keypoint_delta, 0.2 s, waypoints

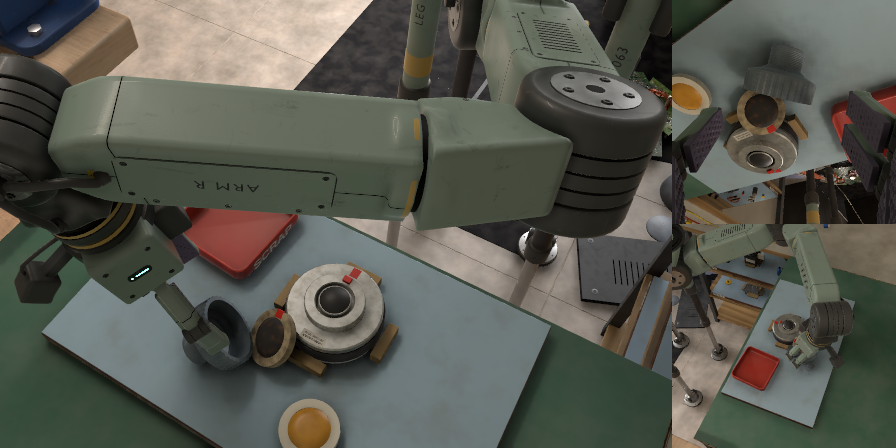R -132 529 287, 26 96 7, -48 7 87, 90. Camera 652, 0 82 57, 100 1 0

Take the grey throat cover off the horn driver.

R480514493523490500537490516
